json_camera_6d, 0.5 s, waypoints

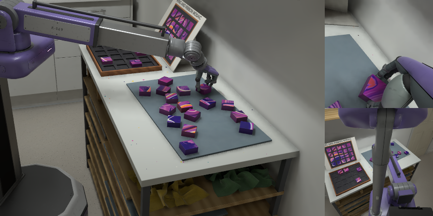R 187 -94 1767, -5 86 50, 77 -28 57, 45, tips 15 16 122, 24 75 123, 6 76 122, -8 30 73, -16 31 64. Base. Camera 827, 5 -86 -50
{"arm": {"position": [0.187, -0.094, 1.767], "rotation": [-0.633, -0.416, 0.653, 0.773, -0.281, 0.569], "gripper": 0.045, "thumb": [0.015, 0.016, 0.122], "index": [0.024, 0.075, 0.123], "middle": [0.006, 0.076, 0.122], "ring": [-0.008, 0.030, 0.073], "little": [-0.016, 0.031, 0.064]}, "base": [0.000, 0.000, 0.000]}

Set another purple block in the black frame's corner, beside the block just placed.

{"arm": {"position": [0.189, -0.128, 1.747], "rotation": [-0.633, -0.416, 0.653, 0.773, -0.281, 0.569], "gripper": 0.030, "thumb": [0.017, 0.038, 0.116], "index": [0.023, 0.059, 0.120], "middle": [0.006, 0.065, 0.119], "ring": [-0.008, 0.028, 0.066], "little": [-0.016, 0.030, 0.059]}, "base": [0.000, 0.000, 0.000]}
